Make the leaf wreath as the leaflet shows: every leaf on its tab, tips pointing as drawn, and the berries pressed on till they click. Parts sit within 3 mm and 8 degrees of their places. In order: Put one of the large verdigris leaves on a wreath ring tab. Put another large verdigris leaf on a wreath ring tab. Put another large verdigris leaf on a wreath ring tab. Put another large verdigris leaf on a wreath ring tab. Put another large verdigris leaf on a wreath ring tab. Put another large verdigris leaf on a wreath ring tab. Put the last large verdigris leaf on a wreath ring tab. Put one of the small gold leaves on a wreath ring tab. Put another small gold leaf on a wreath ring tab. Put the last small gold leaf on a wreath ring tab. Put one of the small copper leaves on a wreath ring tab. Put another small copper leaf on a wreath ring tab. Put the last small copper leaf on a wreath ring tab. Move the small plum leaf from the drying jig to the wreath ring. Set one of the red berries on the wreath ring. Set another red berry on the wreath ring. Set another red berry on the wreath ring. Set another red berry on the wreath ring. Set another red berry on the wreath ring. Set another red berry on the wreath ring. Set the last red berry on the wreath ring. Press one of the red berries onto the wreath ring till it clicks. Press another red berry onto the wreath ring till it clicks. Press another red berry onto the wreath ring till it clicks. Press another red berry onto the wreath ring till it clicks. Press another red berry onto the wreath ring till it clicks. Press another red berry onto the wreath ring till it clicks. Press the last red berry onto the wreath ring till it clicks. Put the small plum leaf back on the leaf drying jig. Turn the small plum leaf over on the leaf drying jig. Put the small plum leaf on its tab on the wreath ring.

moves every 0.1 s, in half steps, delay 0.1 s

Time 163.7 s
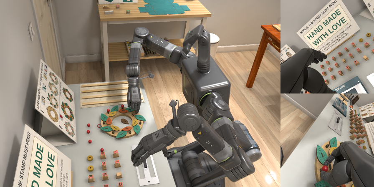C538 R501758542500600497512497401006t515530625i515560626m507544569r490541562l479540556e504695643 L514696411497600500598502518096t515512623i521394624m504394625r487393622l472396602e594703409

Rt500498500i500502500
Rt500497500i500503500
Rt500496500i499507500m500500502r500500502l500500502
Rt500498500l500499502
Rt500499500m500500502r500499503l500499503
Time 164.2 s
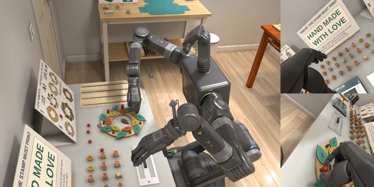C538 R501758542500600497512497401013t515526625i515566626m507544570r490541563l479540557e504695643 L514696411497600500598502518096t515512623i521394624m504394625r487393622l472396602e594703409

Rm500500502r500500502
Rm500500502r500500502
Rm500500502r500500501
R502488501l500500501
R502472501
R493460498500502500500
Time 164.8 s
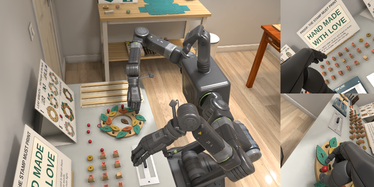C538 R501756542500600498512498401015t515526625i515568626m507543574r490540566l478539560e504695643 L514696411498600500598502518096t515512623i521394624m504394625r487393622l472396602e594703409

R479462493500508500500
R456470484500516500500e495474483
R428478473500528500500
R402488464500536500500
R386494458500544500500
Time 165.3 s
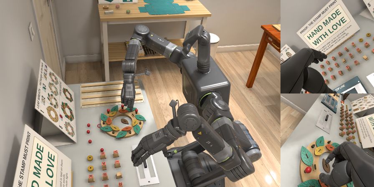C538 R491749538500600498499498400015t515526625i515568626m507543574r490540566l478539560e503690640 L514696411498600500598502518096t515512623i521394624m504394625r487393622l472396602e594703409

R377498456501546502500e474482432
R377498454499548502500e477480428
R374496453499548502500e477484421
R377498454499548502500e478492415
R380504458501546502500
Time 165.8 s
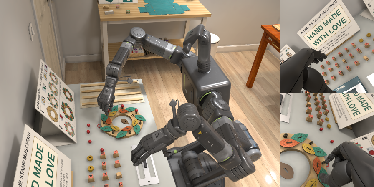C538 R460749526500600498461498408015t515526625i515569626m507543574r490540566l478539560e497686624 L514696411497600500598503518096t515512623i521394624m504394625r487393622l472396602e595702410

R388508459499542502500
R410514468499534502500
R438524478501524502500
R463530488501516502500
R484532496e496514478
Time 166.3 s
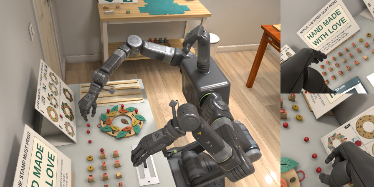C538 R438753518499600498436498423015t515526625i515569626m507543574r490540566l478539560e493690605 L514696411498600500598502518096t515512623i521394624m504394625r487393622l472396602e594703409

R496524501e499504490
Re501498496
hold
R502498501
hold
R501502502
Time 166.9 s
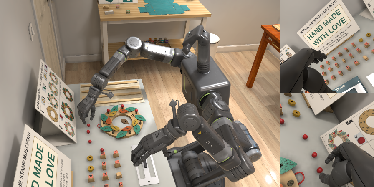C538 R437757517499600498434498424015t515526625i515569626m507543574r490540566l478539560e492691602 L514696411497600500598503518096t515512623i521394624m504394625r487393622l472396602e594703409

R502516501
R502530501
R502536501
R501530502
R501516502
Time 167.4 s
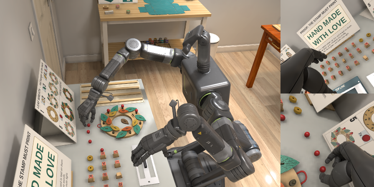C538 R437762517499600498435498424015t515526625i515569626m507543574r490540566l478539560e492694602 L514696411498600500598502518096t515512623i521394624m504394625r487393622l472396602e594703409

hold
hold
Rt500503500i500495500
Rt500506500i500493500
Ri501492500
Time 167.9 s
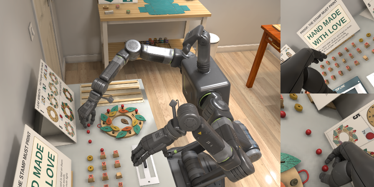C538 R436764517499600498435498424012t515527625i515566626m507543574r490540566l478539560e492695602 L514696411497600500598503518096t515512623i521394624m504394625r487393622l472396602e594703409

Rt500505500i501492500
Rt500505500i501493500
Rt501503499i501495498
R502494501t501504498i501495497m500500498r500500498l501500498
R502472501i501496498m500500497r500500497
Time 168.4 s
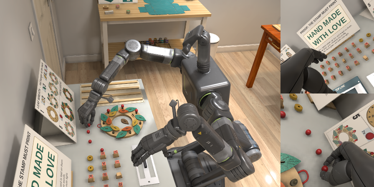C538 R436764517499600498435498424005t515531625i516559626m507544574r490540566l478539560e492695602 L514696411497600500598503518096t515512623i521394624m504394625r487393622l472396602e594703409

R503446503t500504499r500500497l501500497
R511430503m500500497
R526432505e512454513
R547448505
R565468508i500496499r500501499l500501499
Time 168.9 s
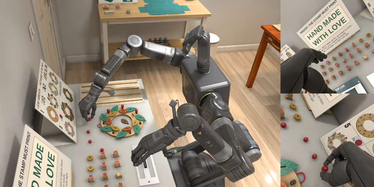C538 R440752517498600498434497425006t515531624i516559626m507544569r490540563l479539556e493689604 L514696411498600500598502518096t515512623i521394624m504394625r487393622l472396602e594703409

R574490510
R574502510
R560514508e510478512
R539518505e505488503
R520520503e501496498
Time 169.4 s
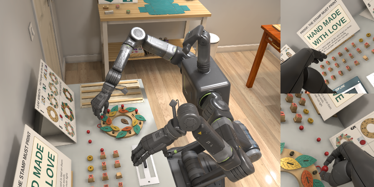C538 R455751519498600498434497425006t515531624i516559626m507544569r490541562l479540556e496680610 L514696411497600500598503518096t515512623i521394624m504394625r487393622l472396602e594703409

R509520502
R502512501
hold
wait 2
R501502502
R500506500
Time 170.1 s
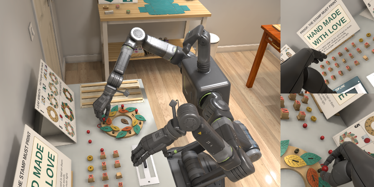C538 R457755519499600498434498424006t515531624i516559626m507544569r490541562l479540556e496680609 L514696411498600500598502518096t515512623i521394624m504394625r487393622l472396602e594703410

R501512502
R502514501
R502512501
R502504501
hold
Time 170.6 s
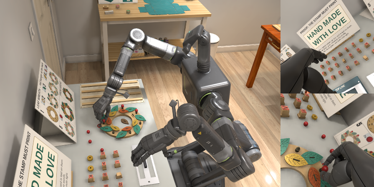C538 R457758519499600498434498424006t515531624i516559626m507544569r490541562l479540556e496681609 L514696411498600500598502518096t515512623i521394624m504394625r487393622l472396602e594703410

hold
Rt500502500i500498500
Rt500501500i500499500
Rt500499500i500501500
Rt500498500i500502500
Rt500497500i500502500
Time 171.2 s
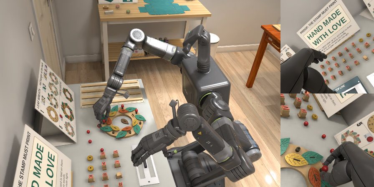C538 R457758519499600498434498424007t515530625i515560626m507544569r490541562l479540556e496681609 L514696411497600500598502518096t515512623i521394624m504394625r487393622l472396602e594703410

Rt500497500i499503500
Rt500496500i499507500m500500502r500500502l500500502
Rt500498500l500499502
Rm500499503l500499503
Rm499500502r500500502
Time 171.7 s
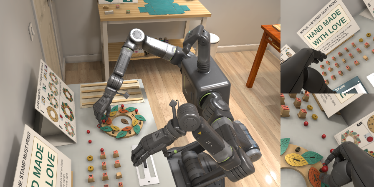C538 R457758519499600498434498424015t514525625i515567626m507544571r490541563l479540557e496681609 L514696411497600500598502518096t515512623i521394624m504394625r487393622l472396602e594703409

Ri500500499m499500502
Rm500500502
Rr500499501
hold
R501488502
R501472502
R499460496
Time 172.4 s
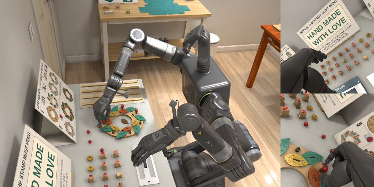C538 R457757519499600498435498424015t514525625i515567625m507543574r490540566l479539559e496681609 L514696411498600500598502518096t515512623i521394624m504394625r487393622l472396602e594703409

R496460487
R486468467
R474478445e494508441
R466488425e491516417
R462494413
